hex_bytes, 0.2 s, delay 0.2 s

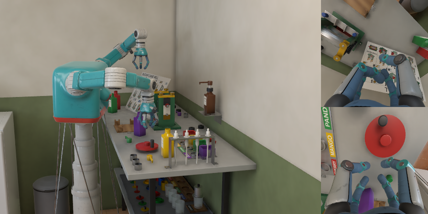R -62 536 2066, 1 100 4, -93 -1 37, 26, tips 0 -21 120, 26 0 120, 0 18 120, -27 0 120. L -126 302 2656, -1 100 0, -100 -1 -6, 33, tips 0 22 123, -15 0 95, 0 -24 123, -29 0 123. Base. Camera 646, 0 21 98, 100 0 0

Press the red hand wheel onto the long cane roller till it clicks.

8C07F183E7F681972BA4E8008008008008008008008008008008008008018047FF800800800BE0800800800800800800800800800800800800800800800
